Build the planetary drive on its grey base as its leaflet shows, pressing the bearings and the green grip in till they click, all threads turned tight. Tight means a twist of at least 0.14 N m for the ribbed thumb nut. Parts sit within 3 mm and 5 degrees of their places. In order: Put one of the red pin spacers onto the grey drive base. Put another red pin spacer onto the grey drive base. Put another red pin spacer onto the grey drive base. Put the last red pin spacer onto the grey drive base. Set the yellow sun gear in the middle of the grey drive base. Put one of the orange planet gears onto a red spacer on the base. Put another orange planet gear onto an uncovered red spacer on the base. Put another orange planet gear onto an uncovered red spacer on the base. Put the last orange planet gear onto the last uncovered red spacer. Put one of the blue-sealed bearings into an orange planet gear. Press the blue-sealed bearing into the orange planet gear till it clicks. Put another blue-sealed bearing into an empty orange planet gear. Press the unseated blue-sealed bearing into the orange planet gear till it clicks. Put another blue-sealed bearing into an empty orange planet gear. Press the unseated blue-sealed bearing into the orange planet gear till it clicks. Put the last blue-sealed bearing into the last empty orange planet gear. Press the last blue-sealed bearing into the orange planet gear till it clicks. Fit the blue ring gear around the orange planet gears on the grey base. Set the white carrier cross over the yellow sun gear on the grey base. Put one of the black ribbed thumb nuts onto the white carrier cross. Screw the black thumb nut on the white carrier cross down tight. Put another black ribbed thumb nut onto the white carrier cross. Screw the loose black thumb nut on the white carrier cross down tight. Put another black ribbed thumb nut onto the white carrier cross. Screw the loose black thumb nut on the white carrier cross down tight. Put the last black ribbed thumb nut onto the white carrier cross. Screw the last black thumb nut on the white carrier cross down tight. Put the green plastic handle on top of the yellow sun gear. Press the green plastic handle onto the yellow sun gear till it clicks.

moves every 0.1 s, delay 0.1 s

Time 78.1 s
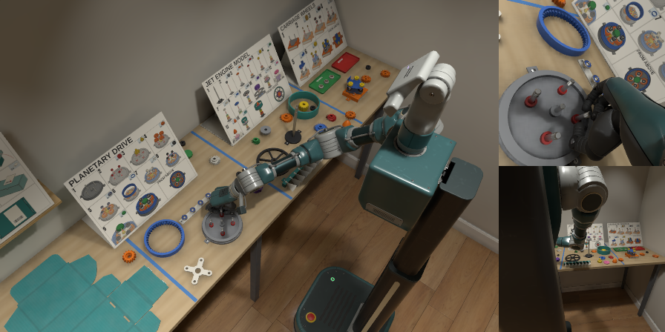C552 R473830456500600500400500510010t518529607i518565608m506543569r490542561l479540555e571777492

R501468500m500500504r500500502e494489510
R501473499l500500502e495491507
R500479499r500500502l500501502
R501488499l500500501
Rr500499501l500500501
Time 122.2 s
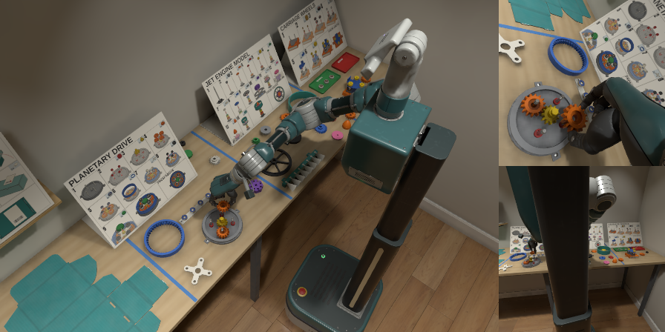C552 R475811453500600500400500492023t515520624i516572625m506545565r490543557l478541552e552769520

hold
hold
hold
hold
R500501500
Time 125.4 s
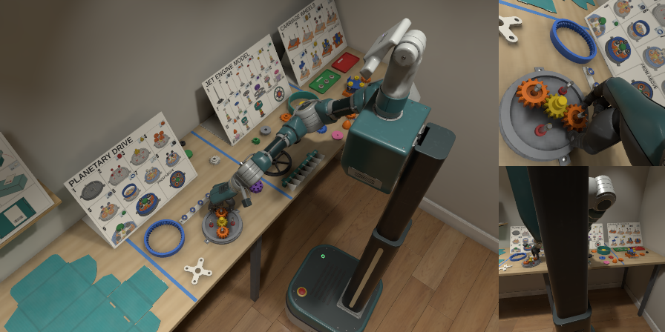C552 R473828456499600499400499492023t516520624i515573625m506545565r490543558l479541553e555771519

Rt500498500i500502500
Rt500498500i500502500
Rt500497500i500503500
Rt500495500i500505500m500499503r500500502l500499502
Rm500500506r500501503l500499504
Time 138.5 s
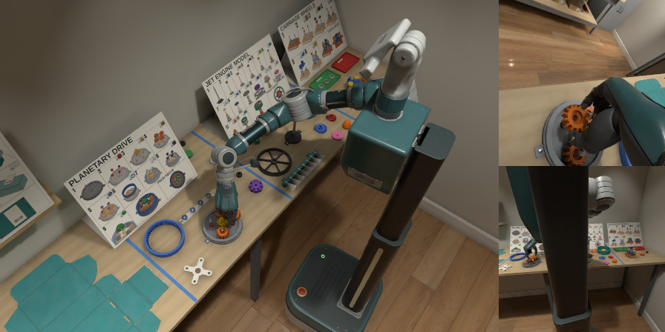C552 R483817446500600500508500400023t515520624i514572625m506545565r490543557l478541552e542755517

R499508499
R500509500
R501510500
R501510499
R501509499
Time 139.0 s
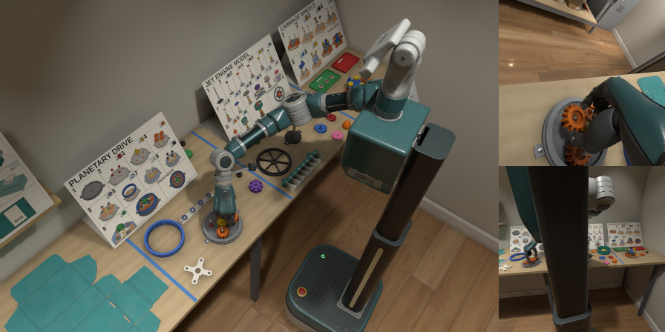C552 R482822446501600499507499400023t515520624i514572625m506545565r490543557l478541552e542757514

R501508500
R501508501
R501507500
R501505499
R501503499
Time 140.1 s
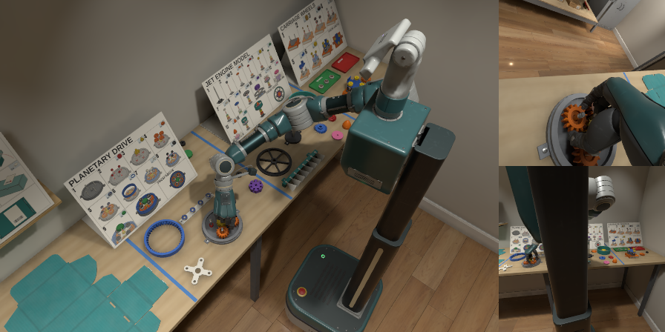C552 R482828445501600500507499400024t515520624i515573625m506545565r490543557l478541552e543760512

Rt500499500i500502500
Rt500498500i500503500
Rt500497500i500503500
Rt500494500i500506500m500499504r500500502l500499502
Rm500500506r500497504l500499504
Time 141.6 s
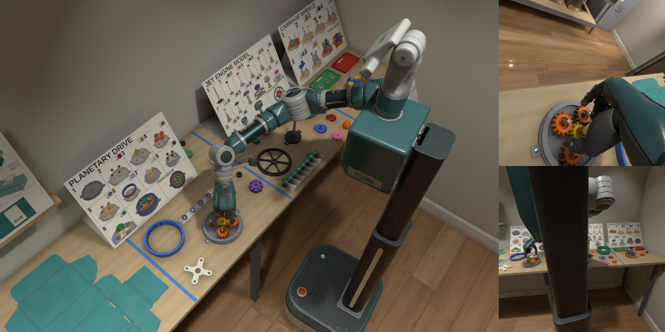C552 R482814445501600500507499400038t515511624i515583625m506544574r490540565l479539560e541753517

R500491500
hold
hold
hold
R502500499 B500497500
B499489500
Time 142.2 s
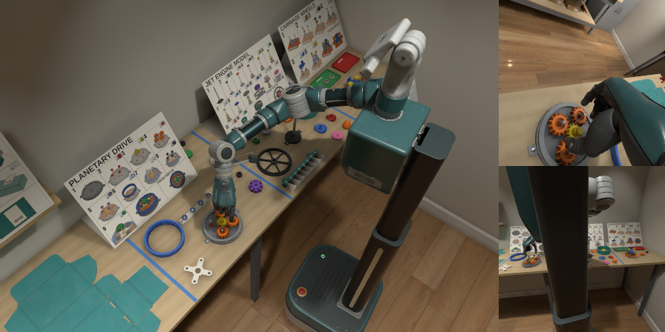C552 R482811446500600499507499400039t515510624i515583625m506544574r490540566l479539560e541752518

B498478500
B497467500
B497457500
B496450500
B496446500
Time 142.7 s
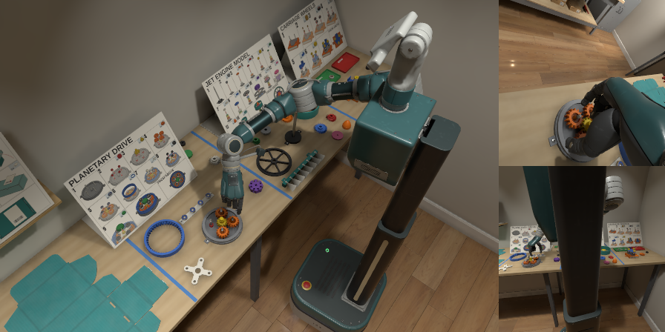C552 R490811456500600500507500400039t515510624i515583625m506544574r490540566l479539560e549752529

B495445500
B496447500
B496451500
R500500498501500500500 B497458500
B497466500
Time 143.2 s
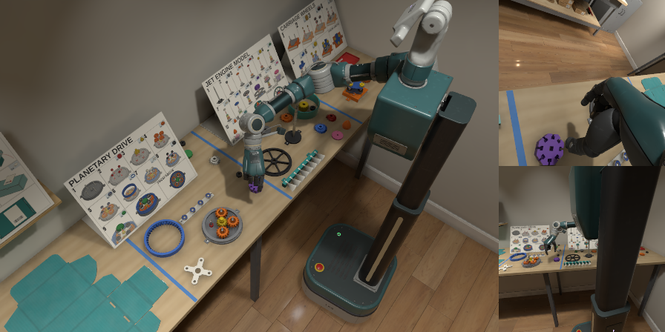C552 R508811479500600499507499400039t515510624i515583625m506544574r490540566l479539560e567752552

B498476500
B499487500
hold
hold
R500500499
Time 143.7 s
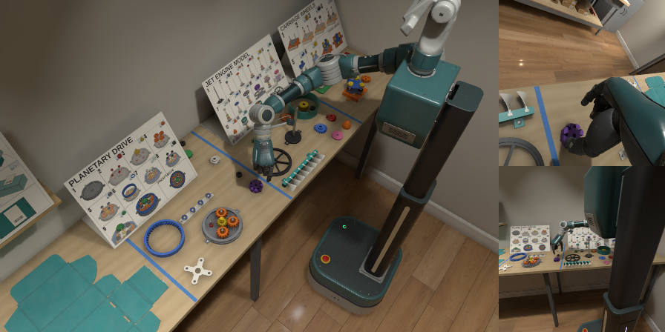C552 R515811488500600500507500400039t515510624i515583625m506544574r490540566l479539560e573751560

hold
hold
hold
hold
hold
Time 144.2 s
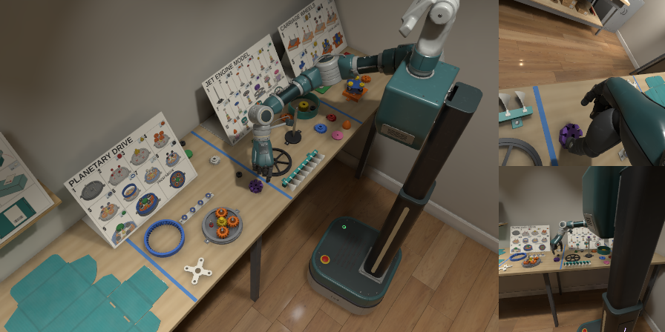C552 R515811488500600500507500400039t515510624i515583625m506544574r490540566l479539560e573751560

hold
R507500504
R515500509
R527500518
R537499525500501500500
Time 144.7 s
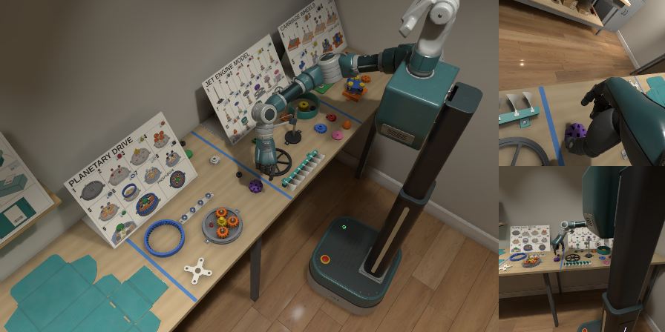C552 R519811490500600500507500400039t515510624i515583625m506544574r490540566l479539560e575752564

R545500531500502500500e531501547
R549500535500502500500e536499549
R551500536500503499500e541498547
R551500536500504499500e546498544
R550500536500504499500e549496540
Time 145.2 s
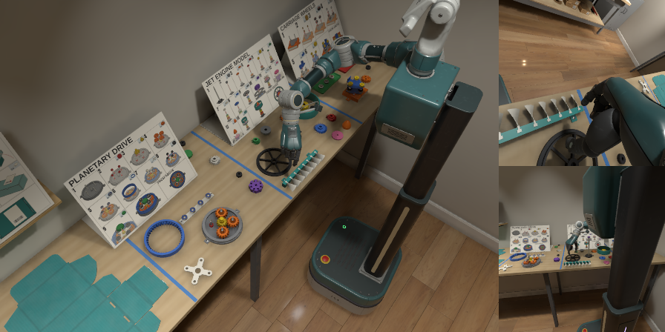C552 R541811506499600500504500400039t515510624i515583625m506544574r490540566l479539560e592752588

R549500537500503499500e552495536
R548500538500503499500e555492532
R547500538500504500500e559489529
R546500539500504500500
R546500540500504499500
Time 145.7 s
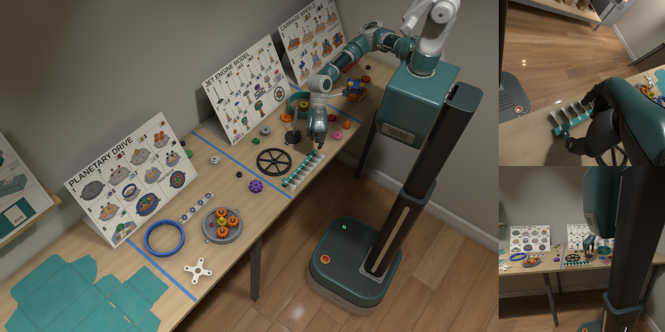C552 R570811529499600500495500400039t515510624i515583625m506544574r490540566l479539560e622749607

R545500541500504499500
R544500541500504499500
R543500542500504499500
R542500543501504499500
R540500545501504500500
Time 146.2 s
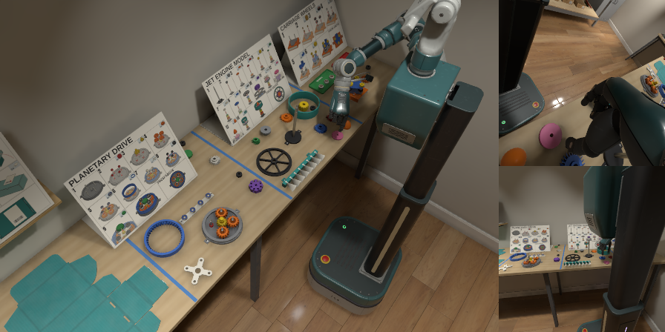C552 R594811553500600500488499401039t515510624i515583625m506544574r490540566l479539560e658739613

R538500546500503500500
R537501548500503499500
R535501549500504499500
R532500551501504500500
R530500553501504500500
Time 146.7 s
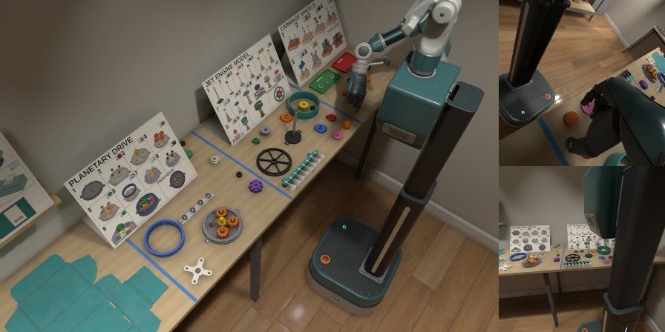C552 R614811579500600500481500402039t515510624i515583625m506544574r490540566l479539560e683724608

R527500554500504500500
R523500556500504500500
R520500557501504499500
R519500557501503499500
R519500557501503500500
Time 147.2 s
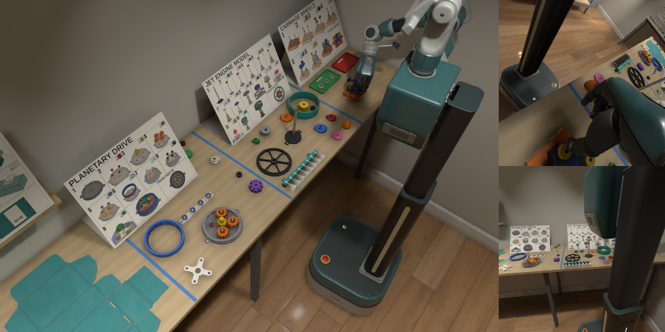C552 R628811610500600500473500404039t515510624i515583625m506544574r490540566l479539560e691718604

R520500557501503500500
R520503557501503499500
R519508554500502499500e476516512
R514520541e471520512
R508529527501501500500e471521510
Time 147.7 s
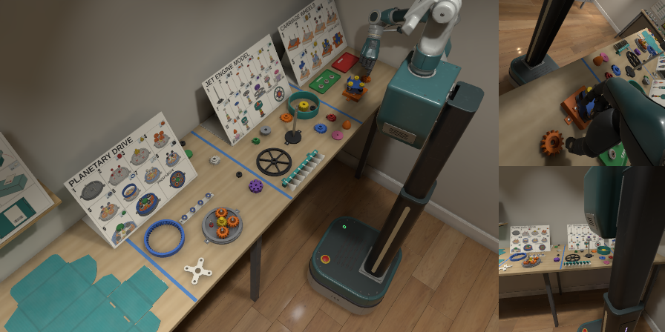C552 R638814640499600499469499405039t515510624i515583625m506544574r490540566l479539560e684724608

R505530511
R502521502
R500510498
hold
hold
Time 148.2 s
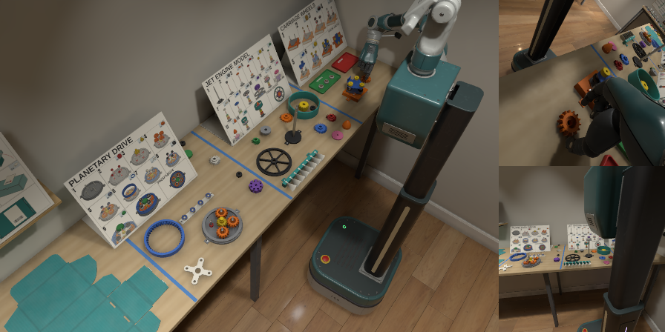C552 R640825645500600499468499405039t515510624i515583625m506544574r490540566l479539560e675731611

hold
hold
R499499497
hold
R499498497
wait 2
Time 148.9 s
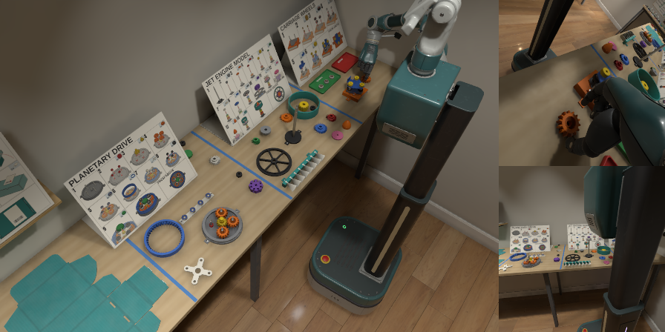C552 R639825645500600500468500405039t515510624i515583625m506544574r490540566l479539560e675731611

hold
R500504500500497500500
R501509501500494500500
R500513501500494500500
R500515500501495500500
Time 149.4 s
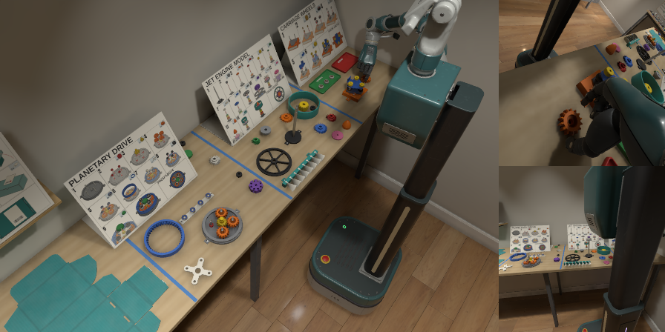C552 R639827645500600499473499404039t515510624i515583625m506544574r490540566l479539560e673733611

R501512499
R501507498
R501503498
hold
hold
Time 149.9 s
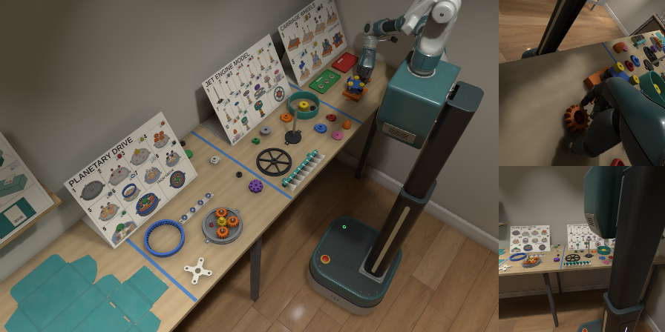C552 R640832646500600500476500403039t515510624i515583625m506544574r490540566l479539560e669736611

Rt500503500i500497500
Rt500508500i500492500
Rt500512500i500488500
Rt500511500i500490500
Rt501503499i501496499
Rt501507498i502491498m500500498r500500498l501501498
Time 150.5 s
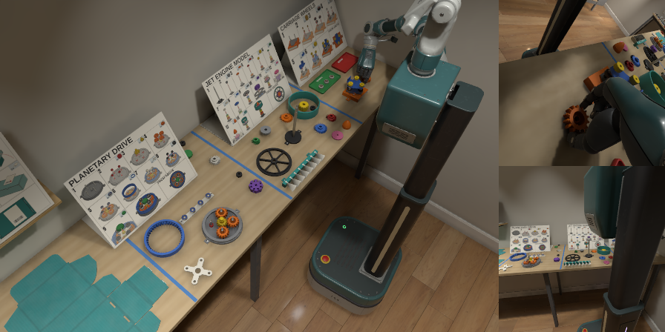C552 R640832646500600500476500403026t514518625i514576626m506544574r490540566l479539560e669736611

Rt501512497i502486497m500500497r500500497
Rt501513498m500500497l501500497
Rt500514498i501488498m500500497r500500497l501500497
Rm500500497r500500497
Ri501487498m500500497r500500497l500500498
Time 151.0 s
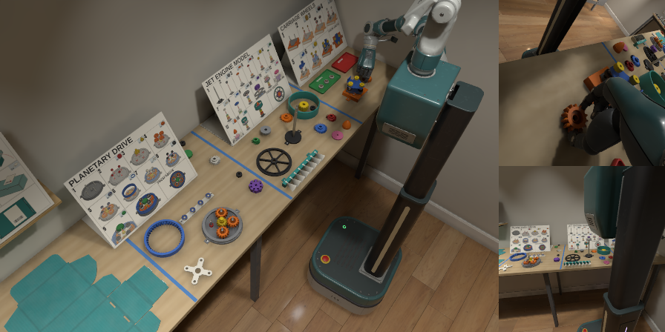C552 R640832646500600500476500403022t515521624i515572625m506544570r490540562l479539556e669736611

Rt501508499i501491499m500500497r500500497l500500498
Rt501504499i501495499m500500497l500500498
R500498498t501504500m500500497r500501498l500501498
R500494498m500501498
R500488499
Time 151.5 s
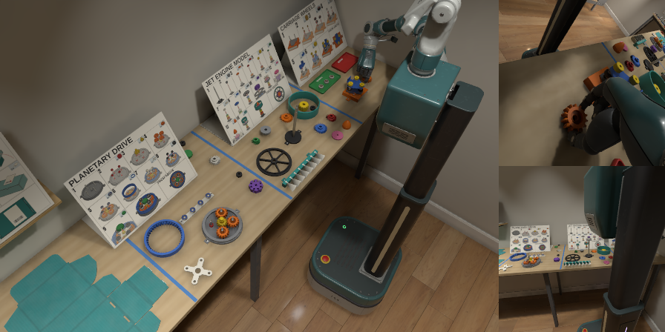C552 R639832646500600500476500403024t515520624i516572625m507544565r491540558l479540553e669736611

R501480499t500506499r499502499l500501500
R502473498
R505467494
R511464488500499500500
R524469478500498500500
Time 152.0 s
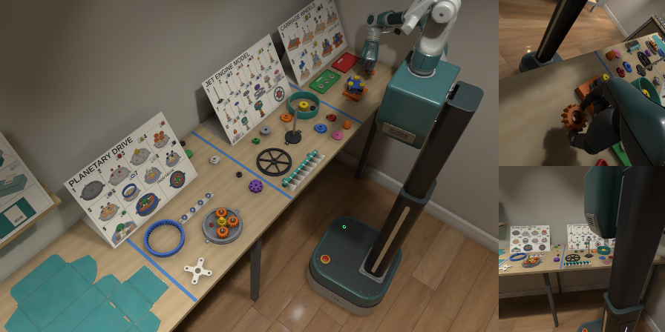C552 R641819645500600500477500403024t515520624i516572625m506545565r490542558l478541553e676730610

R537477467499497500500
R541486460499497500500t501506499i500494499
R536494455499496500500t501508499i500493499l500500499
R515499450500496500500t501506499i500494499m500500499r500500499
R492499447500497500500t501508499i501493499e517490487
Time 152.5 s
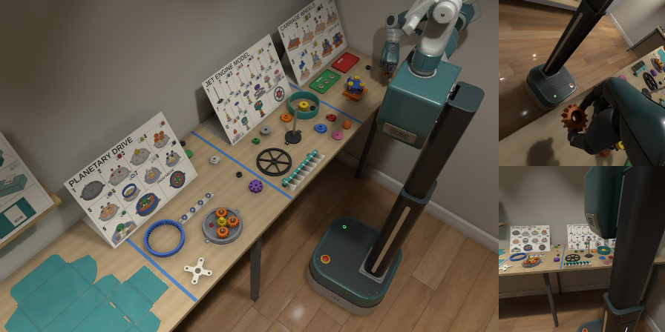C552 R659811625500600500483500401023t515520624i515572625m506545565r490542557l478541552e696714601

R472499450499497500500t501509499i501491499l500501499e507497494
R460499455499496500500t500511498i501490498m500500499r500501499
R455500459499496500500t500509499i501491499
R452500464500497500500t500505499i501495499
R455500469500497500500t501506499i501494499
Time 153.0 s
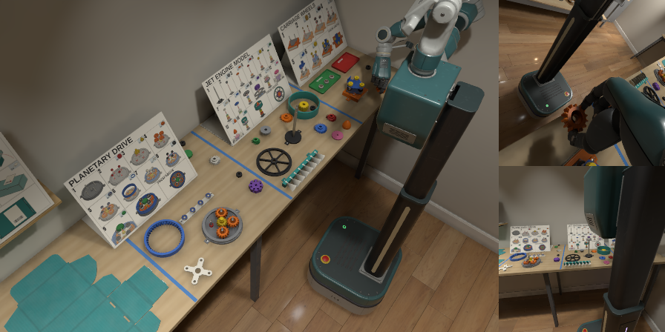C552 R641811601500600500489500401023t515520624i515572625m507545563r490543556l478542551e698713599

R461499475t500505499i500495499m500500501r500499501l501499501
R472499482
R482499488m500500502
R492499493r500500501
R498499497500499501500
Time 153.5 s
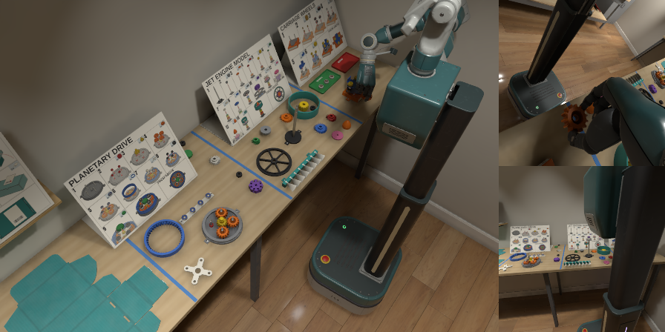C552 R624811591500600500491500400024t515520624i514573625m507545564r490542557l478541552e690719605

hold
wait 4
R501500499
hold
hold
hold
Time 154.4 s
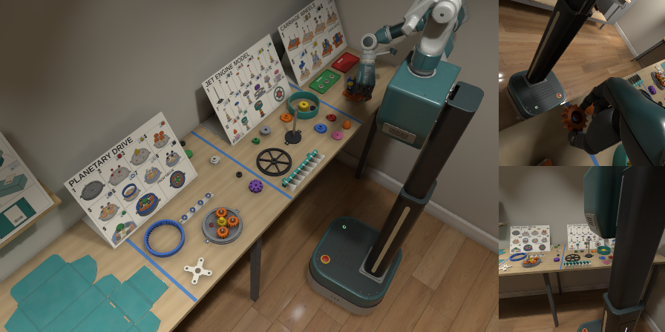C552 R624811591499600500492500400024t515520624i514573625m507545565r490542558l479541552e690719605

B500502500
B501507500
B502515500
B503523500
R498499497 B504530499
B505537499
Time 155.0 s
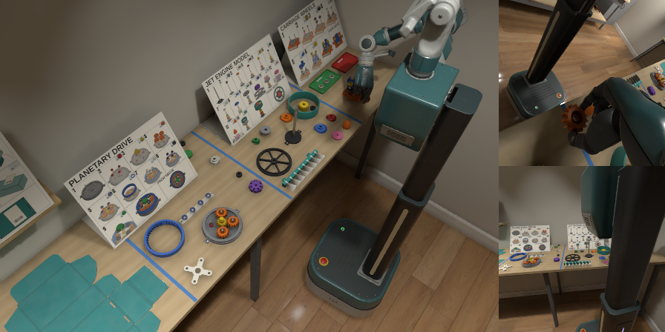C552 R621811587499600500492500400024t515520624i514573625m507545565r490542558l479541552e686719600

B505544499
B506550500
B507555499
B508559499
B508563499
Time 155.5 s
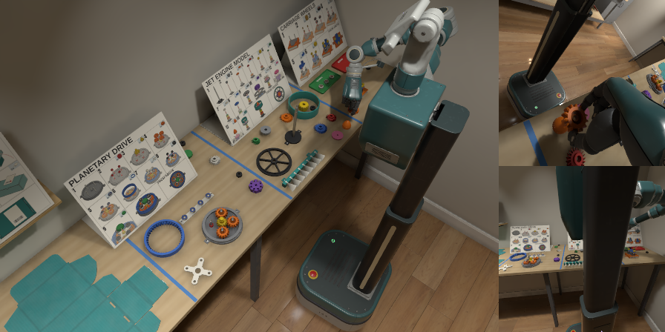C552 R605811569499600500492500400024t515520624i514573625m507545565r490542558l479541552e670720582

B508566499
B509569499
B509571499
B509572499
B509571498
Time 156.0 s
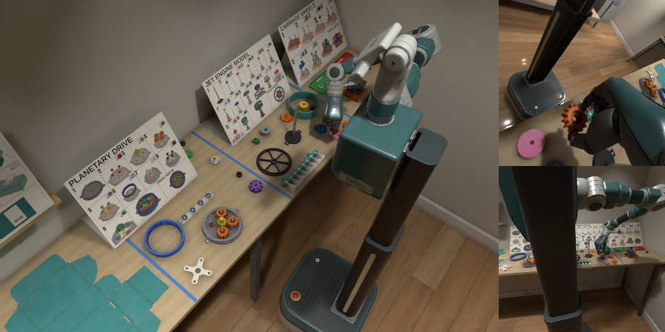C552 R582811541499600500491500400024t515520624i514573625m507545565r490542558l479541552e647720554

B509570498
B509569499
B509567499
Rt499505499i502495499l500500501 B508563499
B508559499
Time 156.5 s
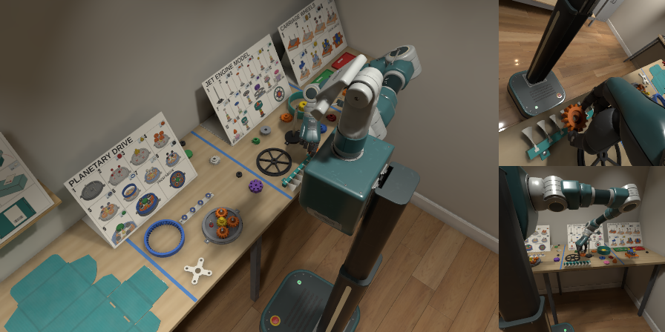C552 R560811515499600500491500400024t515520624i514573625m507545565r490542558l479541552e623720525

B507554499
B506549499
B505543500
B504536500
B504529499
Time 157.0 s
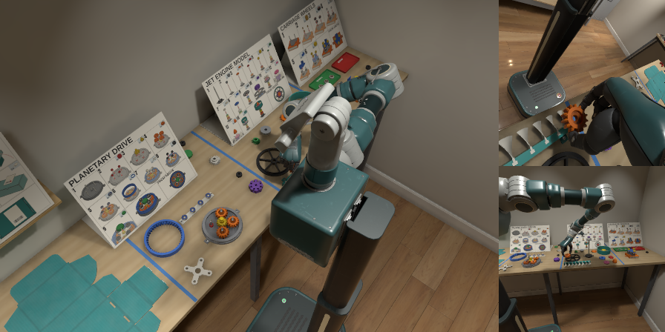C552 R539811491499600500491500400024t514520624i516572625m507545565r490542558l478541553e604719503

B503522499
B502515500
Rt502506500i500495500 B501507500
hold
hold
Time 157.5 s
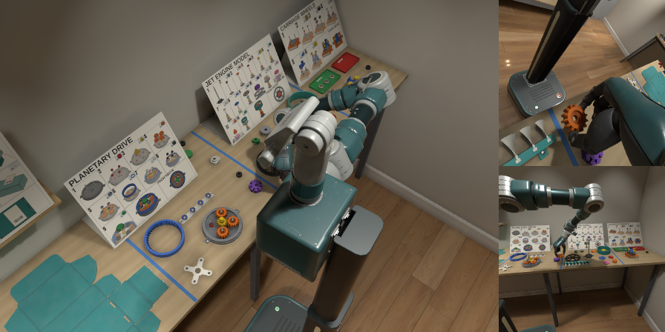C552 R531811483500600500491500400024t514520624i516573625m507545565r490542558l478541553e597719495

hold
hold
hold
hold
hold
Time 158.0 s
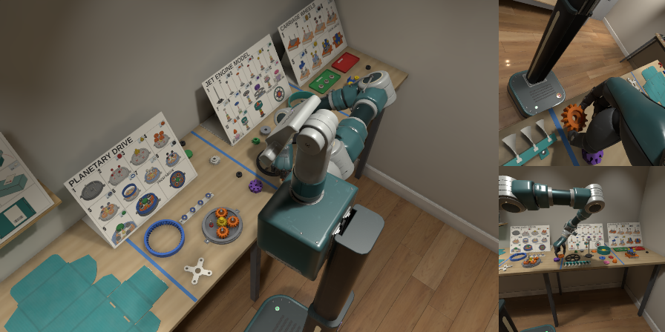C552 R532811483499600500490500400024t515520625i515573626m507545565r490542558l478541553e597720495

hold
R494499495
R486499490
R474500483500499500500
R464500478500498500500
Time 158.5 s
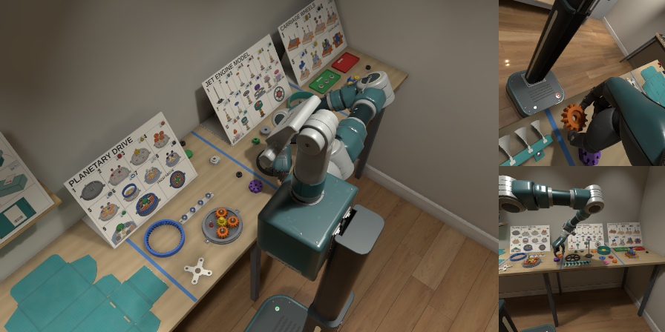C552 R529811481499600500491500400024t516520625i515573626m507545565r490542558l478541553e595721496

R455500473500496500500
R449499469500496500500
R447499468500496500500
R448499468500495500500e447522510
R448499468501495500500
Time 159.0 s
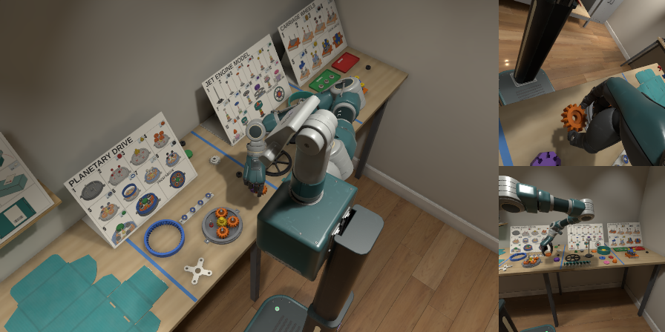C552 R504811468500600500497500400024t516520625i515573626m507545565r490542558l478541553e575733503

R448500468501496500500
R448501468500496501500t500506499i500494499
R449502469500496501500e443516493
R454506472500496500500t500507498i500492498m500500499r500500499l500500499e447513490
R462509476t500509498i501491498e457512488
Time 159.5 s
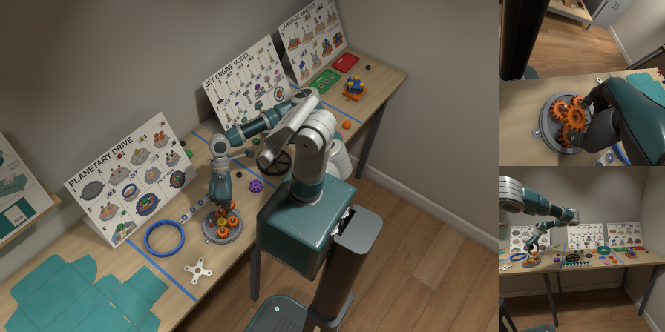C552 R479811453500600500504500400023t515520625i515573626m507545565r490542558l478541553e544744503

R476512484500499501500t500510498i501489498m500500498r500501498l500501498e474510490
R489512491t501512498i502489498
R497508496t501511498i502490498
Rt501506499i501495499
Rt500505499i500496499m500500501r500500501l501500501
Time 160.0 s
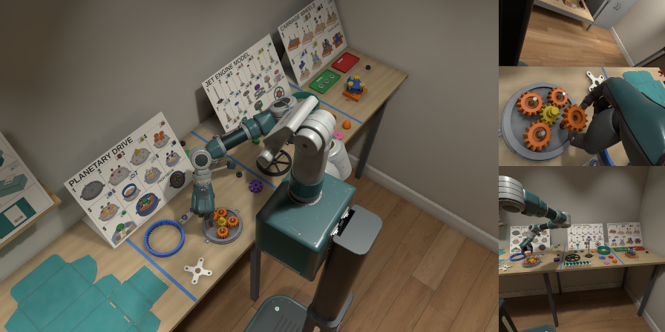C552 R464817444500600500508500400023t515520624i515572625m507545563r490543556l478542551e530748499

Rl501499501
Rr500499501
R497502499500502499500m500500501
R495505498500504498500
R496507498
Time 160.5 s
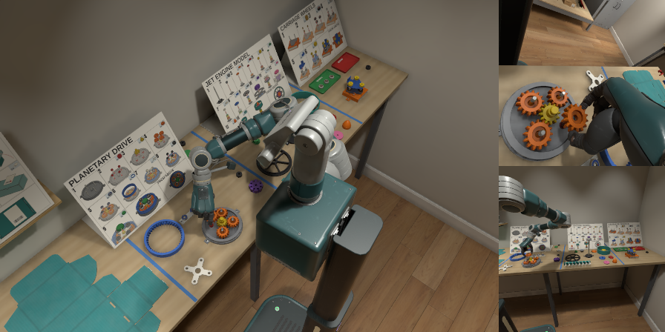C552 R464817444500600500506500400023t515520624i515573625m507545564r490542557l479541552e530749499

R499508499
R500510499500500500500
R501511498
R501510498
R500508499
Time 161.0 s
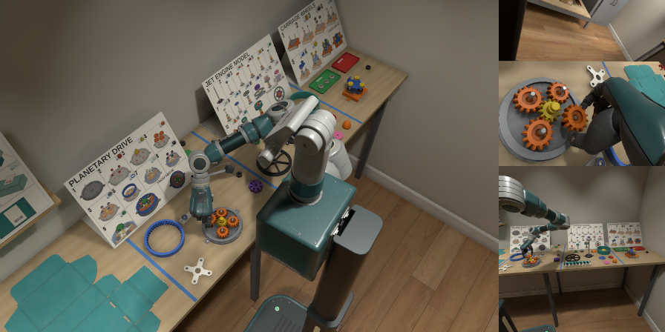C552 R463822444502600499504499400023t515520624i515573625m507545565r490542557l479541552e529751497

R499508499
R500508499
R501507499
R501505499
hold
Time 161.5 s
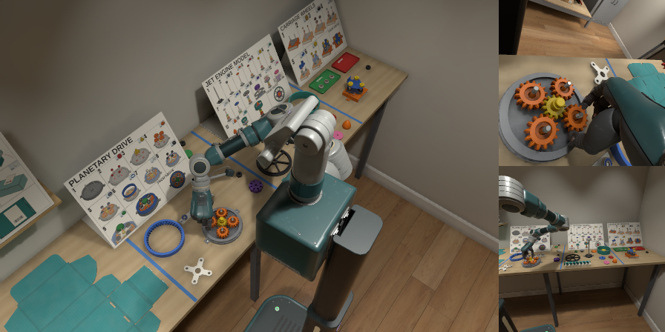C552 R462827444502600500504500400023t515520624i515573625m507545565r490542557l479541552e528754496

hold
R500500499
hold
Rt500504500l500500501
Rt500501500i500499500l500500501
Rt500499500i500501500l500500499
Rt500499500i500502500l500500499
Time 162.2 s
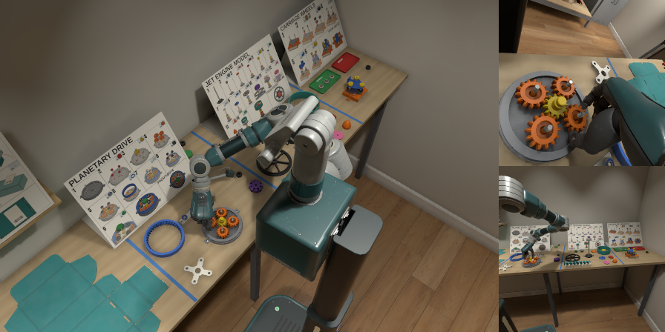C552 R462828444502600500504500400024t515520624i515573625m507545565r490542557l478541553e528754496

Rt500498500i500502500
Rt500497500i500502500
Rt500495500i500504500m500500502r500500501l501500501
Ri500504500m500499505r500500502l501498503
Ri500504500m500499507r500498506l501498505
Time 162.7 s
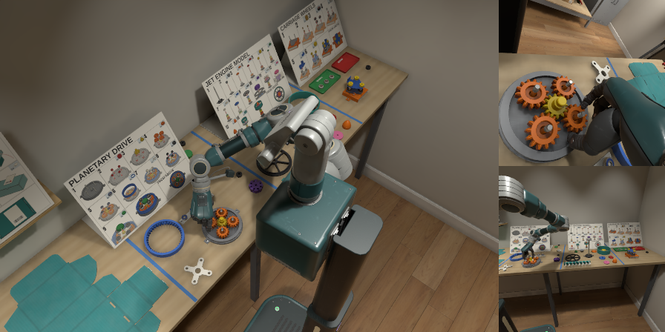C552 R462828444502600500504500400029t515516624i515576625m507545565r490542557l478541552e528754496

Rl500500504
R500499498m500500504r500500504l500500502
R500494498m500500503r500500502l500500502
R500487498r500500502l500499503
R500479499500500501500l500500502
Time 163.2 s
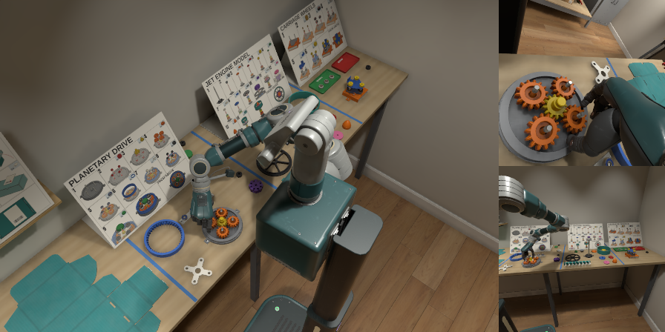C552 R462827444502600500504500400033t515514624i515580625m506544573r490541564l479539557e528754496

R501475499r500500502l500500502e503487507
R501478499501500501500
R501484499
R500492498
R500497498
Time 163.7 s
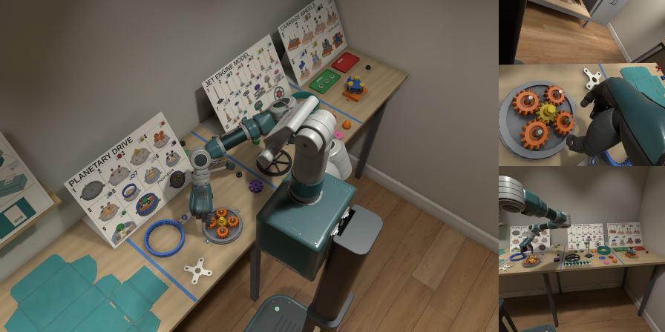C552 R463816444500600500504500400033t515514624i515580625m506543574r490540566l478539560e530748499

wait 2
Rt500499500i500501500
Rt500494501i500508501
Rt500485501i500517501
Rt500478499i500521499
Rt501480498i501517498
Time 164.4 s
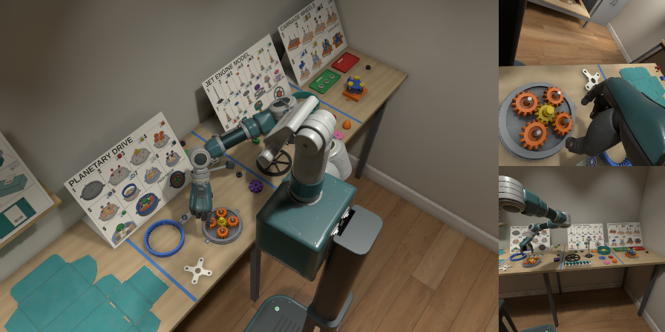C552 R462816444500600500504500400044t515507625i514589626m506543574r490540566l478539560e530748499

hold
Rt500495499
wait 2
R500498499t500505501i500495501
R499495499t500511501i500489501
R497493501500499500500t500512501i500488501
